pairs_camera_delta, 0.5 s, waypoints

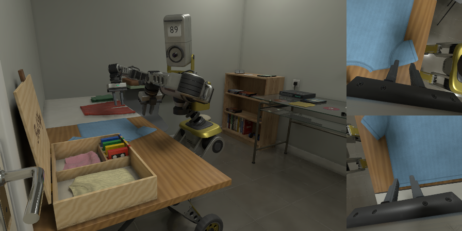R -332 -75 1385, 12 99 6, -86 14 -49, 29. L -136 -17 1181, -22 78 59, 86 -13 49, 29. Base. Camera 423, 1 -96 -27

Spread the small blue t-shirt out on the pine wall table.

R: position x=+8 y=+52 z=+56 rotation rx=-0.1 ry=+2.6 rz=+0.8 | L: position x=+5 y=+48 z=+61 rotation rx=+0.4 ry=+2.4 rz=+0.7
